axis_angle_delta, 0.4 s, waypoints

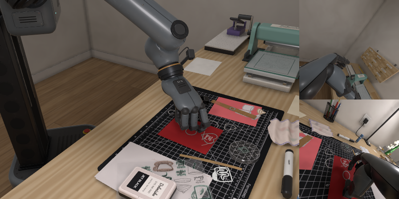R 476 -618 17, 1 -2 -100, 30 -95 2, 15, tips 17 24 108, 26 68 109, 6 44 74, -13 40 66. L 556 -15 399, 51 -79 -34, -81 -57 9, 96, tips 17 13 122, 29 -106 124, 6 -107 125, -18 -107 121. Camera 276 -1144 445, 16 84 -52, 98 -20 -2

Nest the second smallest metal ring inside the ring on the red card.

right position: -1.0 5.3 1.0; rotation: 0.00 -0.01 -1.00 14.8; gripper: 1.5; thumb: 0.0 0.1 0.0; index: 0.0 0.0 0.0; middle: 0.0 0.0 0.0; ring: 0.0 0.0 0.0
left position: 0.0 0.1 0.0
